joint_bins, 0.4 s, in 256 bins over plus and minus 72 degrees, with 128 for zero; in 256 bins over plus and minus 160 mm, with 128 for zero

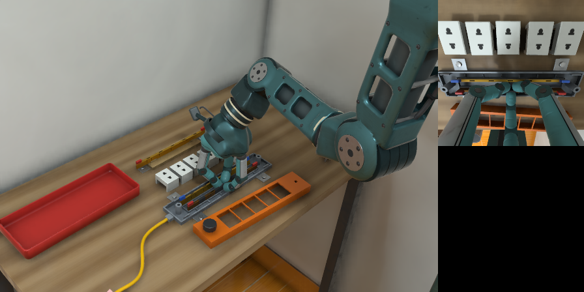R joints 13 -1 91 39 -80 101, 396 -2 20, 1 0 -100, -46 -89 0, 6, tips 0 -11 151, 10 6 152, -10 6 152. Torso joints 734. Base. Camera -174 577 733, 57 -56 -61, -67 -74 5

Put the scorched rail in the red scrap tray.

128 128 134 128 124 131 0 128 127 128 130 129 129 127 129 129 128 128 128 128
